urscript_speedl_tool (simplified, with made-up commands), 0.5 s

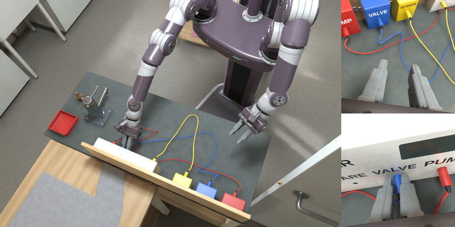R -305 1106 386, -30 71 -64, -91 -1 41, 13. L 170 973 372, -55 75 -37, -56 0 83, 34. Base. Camera 1163, -8 89 44, 100 9 0

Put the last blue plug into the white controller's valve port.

right: speedl(in_tool([0.001, -0.001, -0.011, 0.00, 0.01, 0.00]), a=5)
right: rq_move(157)
left: speedl(in_tool([0.000, 0.000, -0.001, 0.00, 0.00, 0.00]), a=5)
left: rq_move(162)
set_base([-0.001, 0.000, -0.001])
